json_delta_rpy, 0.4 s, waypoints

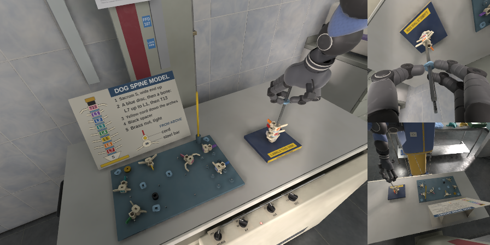R 589 -338 220, 36 -18 -92, 67 73 12, 11, tips 0 -20 159, 15 19 160, -15 7 159. Base. Camera 264 183 616, 69 -27 -67, -44 -89 -9

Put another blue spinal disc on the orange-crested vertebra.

{"arm": {"position": {"x": -0.2, "y": 0.2, "z": -76.9}, "rotation": {"roll": -0.2, "pitch": -0.7, "yaw": 0.1}, "grip": 0.00, "thumb": {"thumb_x": 0.0, "thumb_y": 3.1, "thumb_z": -1.4}, "index": {"index_x": 0.0, "index_y": -5.8, "index_z": -3.3}, "middle": {"middle_x": 0.0, "middle_y": -0.1, "middle_z": 0.1}}}
